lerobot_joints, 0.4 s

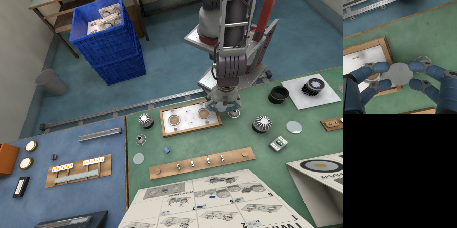R joints -39 30 131 1 19 -88, 595 257 42, -1 0 -100, -59 81 0, 30, tips 18 -24 130, 18 22 130, -18 24 130, -18 -24 131. Torso joints 412. Base. Camera 926 407 655, -25 -43 -87, -66 73 -17
{"j1.pos": -39.2, "j2.pos": 30.4, "j3.pos": 131.0, "j4.pos": 0.8, "j5.pos": 18.8, "j6.pos": -87.9, "grip.pos": 24, "thumb_x.pos": 18.4, "thumb_y.pos": -24.3, "thumb_z.pos": 129.9, "index_x.pos": 18.4, "index_y.pos": 22.1, "index_z.pos": 130.0, "middle_x.pos": -18.4, "middle_y.pos": 23.9, "middle_z.pos": 130.3, "ring_x.pos": -18.4, "ring_y.pos": -23.8, "ring_z.pos": 130.8, "t1.pos": 411.5, "forward.pos": 0.0, "left.pos": 0.0, "turn_left.pos": 0.0}

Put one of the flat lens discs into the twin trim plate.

{"j1.pos": -30.2, "j2.pos": 32.8, "j3.pos": 127.8, "j4.pos": 0.3, "j5.pos": 19.8, "j6.pos": -110.7, "grip.pos": 12, "thumb_x.pos": 18.4, "thumb_y.pos": -23.2, "thumb_z.pos": 129.6, "index_x.pos": 18.4, "index_y.pos": 18.7, "index_z.pos": 128.7, "middle_x.pos": -18.4, "middle_y.pos": 19.6, "middle_z.pos": 128.8, "ring_x.pos": -18.4, "ring_y.pos": -18.8, "ring_z.pos": 129.0, "t1.pos": 411.5, "forward.pos": -0.1, "left.pos": 0.1, "turn_left.pos": 0.0}
